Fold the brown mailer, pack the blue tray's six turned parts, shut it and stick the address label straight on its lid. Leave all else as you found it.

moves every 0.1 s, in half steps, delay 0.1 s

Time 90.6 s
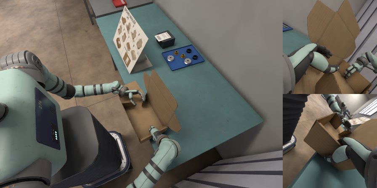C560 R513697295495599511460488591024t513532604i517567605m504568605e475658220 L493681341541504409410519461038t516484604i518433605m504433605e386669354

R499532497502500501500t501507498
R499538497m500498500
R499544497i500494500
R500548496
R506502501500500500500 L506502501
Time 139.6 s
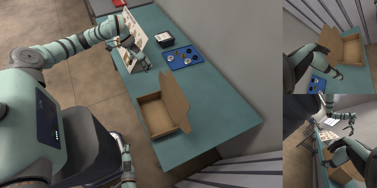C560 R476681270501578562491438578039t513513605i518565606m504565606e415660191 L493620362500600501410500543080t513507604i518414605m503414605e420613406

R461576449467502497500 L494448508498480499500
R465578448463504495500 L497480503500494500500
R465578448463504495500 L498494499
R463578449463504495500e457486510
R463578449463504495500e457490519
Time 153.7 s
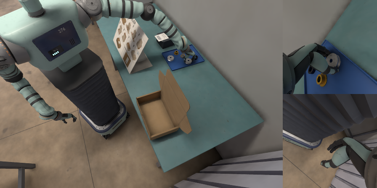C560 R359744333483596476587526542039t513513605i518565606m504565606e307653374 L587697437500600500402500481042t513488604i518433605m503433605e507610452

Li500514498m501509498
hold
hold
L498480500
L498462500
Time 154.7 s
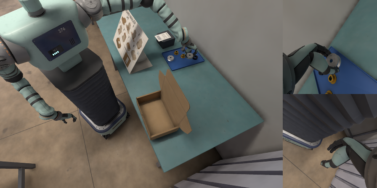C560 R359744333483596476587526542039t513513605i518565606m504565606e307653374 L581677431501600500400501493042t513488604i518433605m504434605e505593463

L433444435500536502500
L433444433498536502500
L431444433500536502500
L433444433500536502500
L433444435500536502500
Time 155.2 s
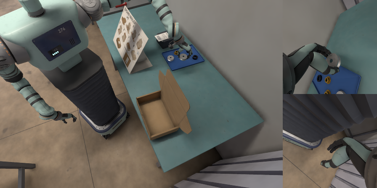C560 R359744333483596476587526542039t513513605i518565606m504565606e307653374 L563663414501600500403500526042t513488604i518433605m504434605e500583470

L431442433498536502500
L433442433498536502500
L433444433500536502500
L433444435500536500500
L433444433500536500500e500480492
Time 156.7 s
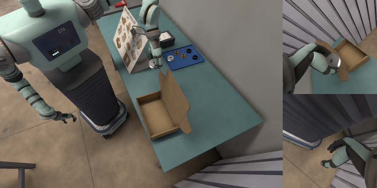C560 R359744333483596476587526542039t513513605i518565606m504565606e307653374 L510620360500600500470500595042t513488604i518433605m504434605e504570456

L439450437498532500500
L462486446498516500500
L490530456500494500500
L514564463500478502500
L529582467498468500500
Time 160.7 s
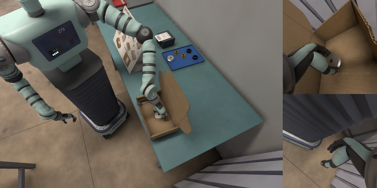C560 R359744333483596476587526542039t513513605i518565606m504565606e307653374 L523696327500600500422500563043t514490605i518433605m503434605e502615407

L500470500t500501500i500498500m500498500
L498442500t499501500i500497500m500497500
L498414502t500502500i500497500m500497500
L498400502t499508500i500492500m500492500
L496396504t499512500i500488500m500487500e517432517
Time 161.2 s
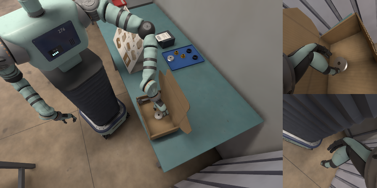C560 R359744333483596476587526542039t513513605i518565606m504565606e307653374 L523682327500600499422500563049t513492605i518430605m503431605e506605411

L491400524500510500500t499515500i500485500m500484500e520430537
L484408545502520500500
L481416559502526502500
L479418567500530502500
L479418567500530502500
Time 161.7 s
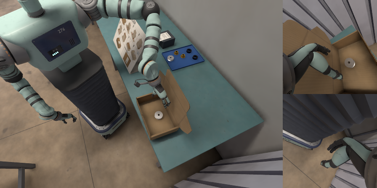C560 R359744333483596476587526542039t513513605i518565606m504565606e307653374 L520657337501600499433501574080t512507604i518414605m503414606e510588428

L477418567502530502500
L477416565502530500500
L477418565502530502500
L477418565502530502500
L481424567500526502500
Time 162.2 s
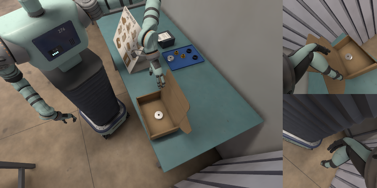C560 R359744333483596476587526542039t513513605i518565606m504565606e307653374 L514636355501600500456501590080t512508604i518415605m503414605e507575451

L495454570
L511488572502498502500
L527520573502482502500
L539542574500470500500
L543550576500466500500
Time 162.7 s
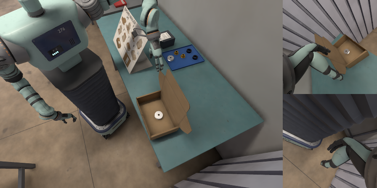C560 R359744333483596476587526542039t513513605i518565606m504565606e307653374 L517632374500600499455501590080t512508604i518415605m503414605e499573469

L541552576502466500500
L541552576502464500500
L541552576500464500500
L541552576500466500500
L541550574502466500500
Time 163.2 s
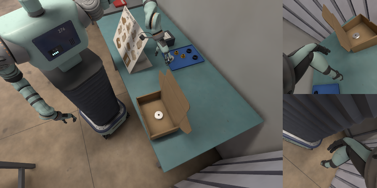C560 R359744333483596476587526542039t513513605i518565606m504565606e307653374 L530649398500600499426500568080t512508604i518415605m503414605e493574478

L543550576502466500500
L543552576500466498500
L543550574500466498500
L541550574502466500500
L541550576502466500500
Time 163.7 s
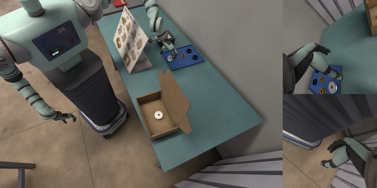C560 R359744333483596476587526542039t513513605i518565606m504565606e307653374 L542664419499600499409500541080t512508604i518415605m503414605e492576481

L543550576500466498500
L543552574500464498500
L541552574502464500500e515518485
L541550574502466500500
L541544566500468498500
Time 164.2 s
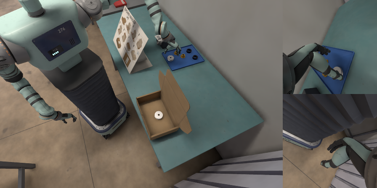C560 R359744333483596476587526542039t513513605i518565606m504565606e307653374 L554679440499600499400499509080t512508604i518415605m503414605e495581479

L524526541502480498500
L507506512
hold
hold
hold
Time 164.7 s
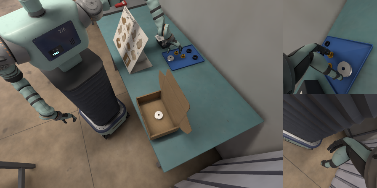C560 R359744333483596476587526542039t513513605i518565606m504565606e307653374 L558683446500600500400500500080t512508604i518415605m503414605e496584478

hold
L500496496
hold
hold
L498496498
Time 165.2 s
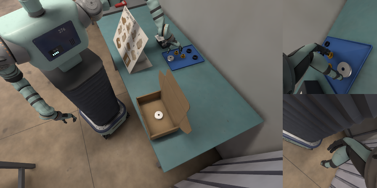C560 R359744333483596476587526542039t513513605i518565606m504565606e307653374 L558682445500600500400500500080t512508604i518415605m503414605e496584477

hold
L498498500500502500500
L494504500500512500500
L490510500500522500500
L488510503500526500500
L488510503500526500500
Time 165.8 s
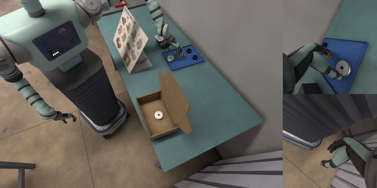C560 R359744333483596476587526542039t513513605i518565606m504565606e307653374 L556685446500600500401500514080t512508604i518415605m503414605e496585478

L490510502500526500500
L490510500498526500500
L492506500498516500500
hold
hold
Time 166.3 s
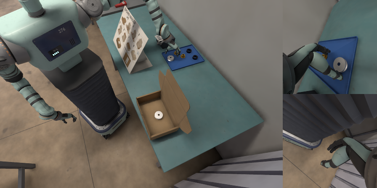C560 R359744333483596476587526542039t513513605i518565606m504565606e307653374 L554688446500600499405500531080t512508604i518415605m503414605e495586479

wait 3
L500496500
hold
L498496500
hold
hold
L498512500t500495501i500501500m500502500
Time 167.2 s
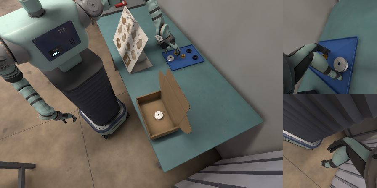C560 R359744333483596476587526542039t513513605i518565606m504565606e307653374 L555687446500600499405500530080t512508604i518415605m503414605e495586480

L498528500t500492501i500503500m500504500
L500536498i500502500m500504500
L500534498t500495500i500500499m500505500
L498524498t500496500i500498499m500505500
L498510498t500497500i500497499m500505500
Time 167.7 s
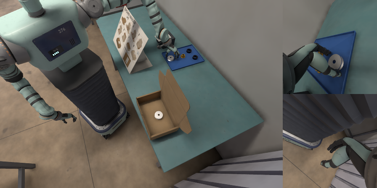C560 R359744333483596476587526542039t513513605i518565606m504565606e307653374 L555697446500600499405500531065t513499605i518421607m503420605e496594478

L498502498t500496500i500492498m500505500
Lt500496500m500505500
Lt500496500m500505500
Lt500496500m500505500
Lt500496500m500505500
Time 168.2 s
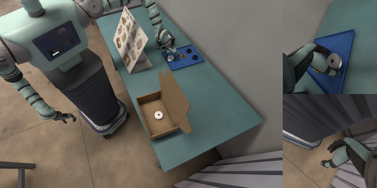C560 R359744333483596476587526542039t513513605i518565606m504565606e307653374 L555697446500600499405500530061t513494605i518413605m503427605e496594478

Lm500505500
Lt500497500m500505500
Lt500497500m500505500
Lt500497500m500505500
Lt500497500m500505500
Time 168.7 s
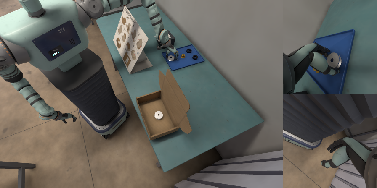C560 R359744333483596476587526542039t513513605i518565606m504565606e307653374 L555697446500600499405500530054t513491605i518413605m503434606e496594478

Li500502501m500501500
Lt501490499i500507502m500503499
Lt501482497i499512502m500505498
Lt501482497i499511502m500507498
Lt500484497i500510501m501511497
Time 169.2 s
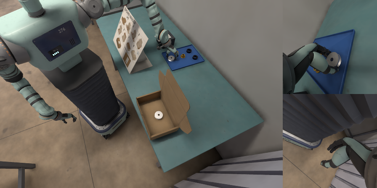C560 R359744333483596476587526542039t513513605i518565606m504565606e307653374 L555697446500600499405500530043t514484604i517425607m503431606e496594478

Li500506500m501514497
Li500505500m501515497
L498494500t499486497
L498482500i500503500
L498466500
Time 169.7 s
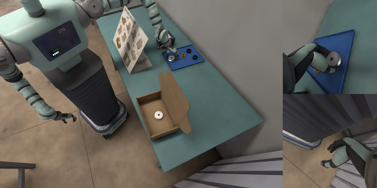C560 R359744333483596476587526542039t513513605i518565606m504565606e307653374 L555696446500600499405500531042t514485604i517428607m503433606e496593479

L498436498
L498412492502502500500
L481416467500512500500
L463434438500522500500t498484497i500502500
L459442424500526500500
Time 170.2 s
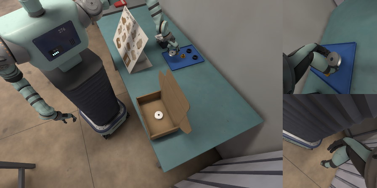C560 R359744333483596476587526542039t513513605i518565606m504565606e307653374 L551677440501600500408501538042t514485604i518428607m503433606e492579481

L456442420500526502500
L456442420500526502500
L456442420498526502500
L456442420498526502500
L456442420500526500500
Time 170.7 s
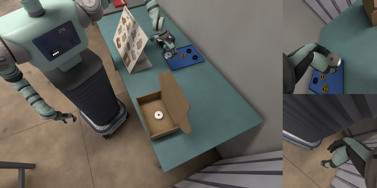C560 R359744333483596476587526542039t513513605i518565606m504565606e307653374 L539661416500600500421500561042t513485604i518428607m503433606e490574482

L456442420500528500500
L456442420500528500500
L456442420498526500500
L457444422498526502500
L459444422500526502500e521490469
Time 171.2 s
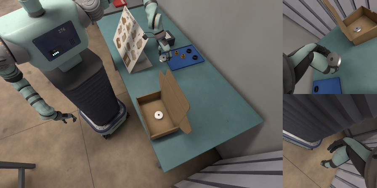C560 R359744333483596476587526542039t513513605i518565606m504565606e307653374 L528648397500600500437500578042t513485604i518428607m503433606e492573479

L459442422500526500500
L459442422500526500500
L457444422500526500500
L457442422500526500500
L459444424498524500500
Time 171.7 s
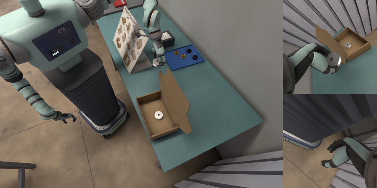C560 R359744333483596476587526542039t513513605i518565606m504565606e307653374 L517633375500600501458500591042t513485604i518428607m503433606e499570467

L465460423498520500500
L471486425500514500500e525492435
L481524429500502500500
L491556430498492500500t498485497
L497572432498488500500
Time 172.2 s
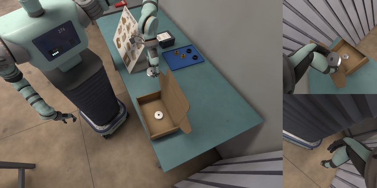C560 R359744333483596476587526542039t513513605i518565606m504565606e307653374 L511636353500600500464500593042t513485604i518428607m503433606e506571448

L497574432498488500500
L497574434498488500500
L497576434498486498500
L495576434498486498500
L495574434498488498500
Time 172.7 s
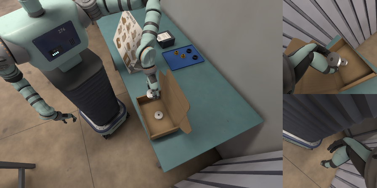C560 R359744333483596476587526542039t513513605i518565606m504565606e307653374 L510655336499600500454499589042t512485604i518428607m503433606e510585426

L497574434498488498500
L497570438498488498500
L498542464
L500512490
hold
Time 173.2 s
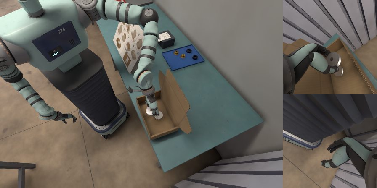C560 R359744333483596476587526542039t513513605i518565606m504565606e307653374 L510670323500600500448500586042t512485604i518428607m503433606e507596412

hold
L500496502500498500500
L500504500
L498538500e496522490
L498574500e489546484
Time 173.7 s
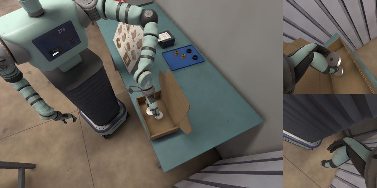C560 R359744333483596476587526542039t513513605i518565606m504565606e307653374 L510674323500600500447500585042t512485604i518428607m503433606e507599411

L500586502e487558485
L498582502
L498570502
L498550502
L498530502
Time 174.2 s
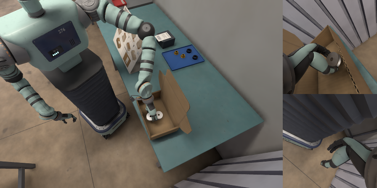C560 R359744333483596476587526542039t513513605i518565606m504565606e307653374 L510695323500600500447500585042t512485604i518428607m503433606e503612407

L498516500i499502500m501515496
hold
L500498502
L500496502
hold
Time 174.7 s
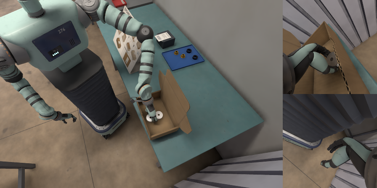C560 R359744333483596476587526542039t513513605i518565606m504565606e307653374 L510697323500600500447500585042t512485604i517428607m503433606e503614407

hold
hold
L498496502
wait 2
Lt500488498m501511497
L498492502t500496499i500501500m500504499
L498482502t500501500i500499500m500499500
L500468502t500501500i500498500m500499500
L500440502t500501500i500497500m500498500
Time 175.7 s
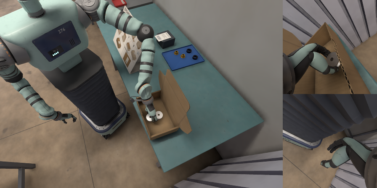C560 R359744333483596476587526542039t513513605i518565606m504565606e307653374 L510692324500600500447500585045t513487604i517427607m503431606e504612408

L498410502t500502500i500497500m500497500e519436511
L498394502t500512500i500491499m500490500e516424509
L498394506500502500500t500515500i500489498m500488499e515426517
L493400526500506500500i501490497
L488408551502512502500i501493498
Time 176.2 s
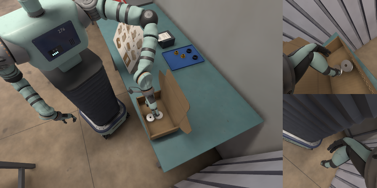C560 R359744333483596476587526542039t513513605i518565606m504565606e307653374 L509665327501600499450501587071t512501604i517415605m503419605e508594414

L487412563502516502500
L485414567500516502500i500498500
L485414567500516502500i500502500
L485414565502516500500i500503501
L485414565502516500500i500503500
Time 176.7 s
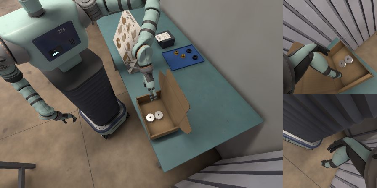C560 R359744333483596476587526542039t513513605i518565606m504565606e307653374 L506645343501600499462501593073t512502604i518415606m503418605e510578435

L485414567502518502500i500502499
L485414567502518502500i500500499
L485420563502516502500
L490448538i500501499
L495480512i500502500
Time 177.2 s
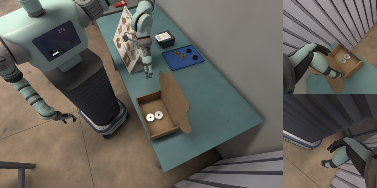C560 R359744333483596476587526542039t513513605i518565606m504565606e307653374 L502625359500600499475501597072t512502604i518417605m503418605e504568454

hold
hold
hold
hold
B502504499
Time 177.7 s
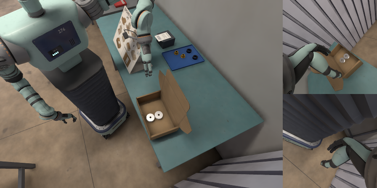C560 R359744333483596476587526542039t513513605i518565606m504565606e307653374 L502625359500600500475500597071t513502604i518419605m503418605e504568454

B506514498
B509523498
B510524498
B506516498
hold
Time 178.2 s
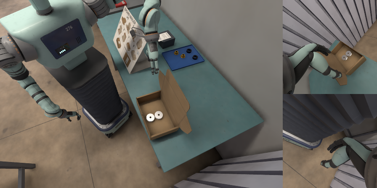C560 R369743339482595476587527541039t513513605i518565606m504565606e316653379 L514626364498600499476500597071t513502604i518419605m503418605e513568457

hold
hold
hold
hold
hold
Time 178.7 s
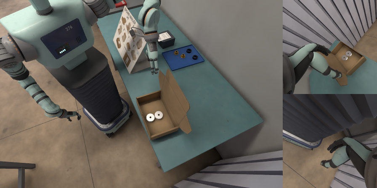C560 R367744338483596476588526541039t513513605i518565606m504565606e316653379 L510624362500600500476500597071t513502604i518419605m503418605e513568457

hold
hold
hold
L520514531500484500500
L550534568500470500500
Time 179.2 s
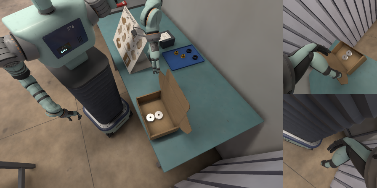C560 R368744338483596476587526541039t513513605i518565606m504565606e316653379 L513626365499600500471500596071t513502604i518419605m503418605e513569460

L562540581500464500500
L562540581500462500500
L560540579500464498500
L560540577502464498500
L560538577502464500500
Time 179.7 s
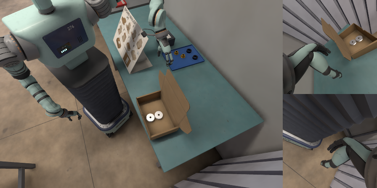C560 R368744338483596476587526541039t513513605i518565606m504565606e316653379 L531638387500600499440500580071t513502604i518419605m503418605e507572476

L558538577500464500500
L558540577500464498500
L560540577502464498500
L562540577502462500500
L560540577502462500500
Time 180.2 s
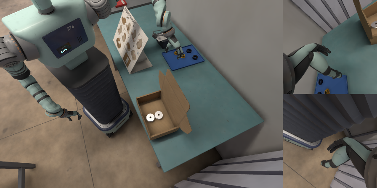C560 R368744338483596476587526541039t513513605i518565606m504565606e316653379 L549651411499600500415500552071t513502604i518419605m503418605e502573483

L560540577502464498500
L560538575500464498500
L560538575500464498500
L560538577502464498500
L560538575502464500500e515514485
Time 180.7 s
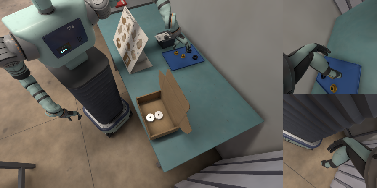C560 R368744338483596476587526541039t513513605i518565606m504565606e316653379 L565662430500600500403500524071t513502604i518419605m503418605e503576483

L560540575500462500500e519514479
L560538575500462498500
L560538575502464498500
L560538575502464498500
L562538575502464498500
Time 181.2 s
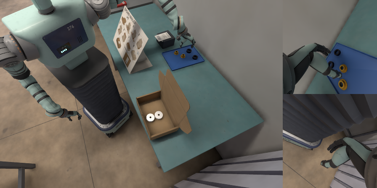C560 R368744338483596476587526541039t513513605i518565606m504565606e316653379 L581674452499600499401499489071t513502604i518419605m503418605e508583477

L562538575502464498500
L558536569502466498500
L534520542500478498500
L511504511
hold
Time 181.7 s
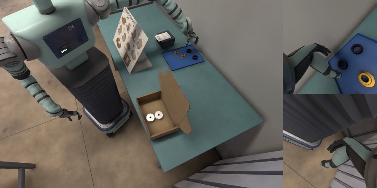C560 R368744338483596476587526541039t513513605i518565606m504565606e316653379 L593682466500600499406499466071t513502604i518419605m503418605e513593470

hold
hold
hold
L500498498
hold
hold
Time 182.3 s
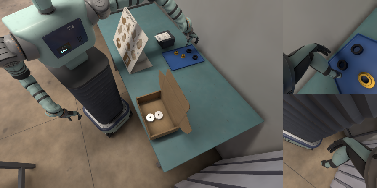C560 R368744338483596476587526541039t513513605i518565606m504565606e316653379 L593682466500600500406500466071t513502604i518419605m503418605e513593470

hold
L500530500t500494500i500506500m500506500
L502562500
L502562498t500494500i500506500
L500544498t500494500i500506500m500505500
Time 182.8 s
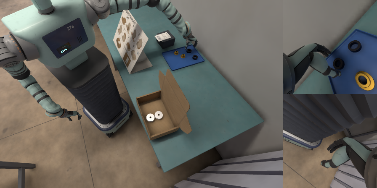C560 R368744338483596476587526541039t513513605i518565606m504565606e316653379 L593692466500600500406500466060t513497604i518424605m503424605e514602465

L498526498t500494500i500506500m500505500
L498510500t500494500i500506500m500505500
L498500500t500495500i500505500m500505500
L498498498t500495500i500505500m500505500
Lt500495500i500505500m500505500
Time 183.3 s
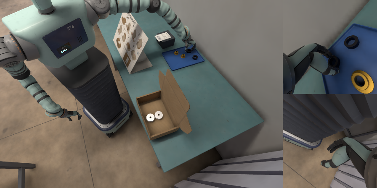C560 R368744338483596476587526541039t513513605i518565606m504565606e316653379 L593696466500600500406500466045t513490604i518432605m503431605e514606464

Li500505500m500505500
Lt500496500i500505500m500505500
Lt500496500i500505500m500504500
Lt500501500i500505500m500504500
Li500499500m500504500
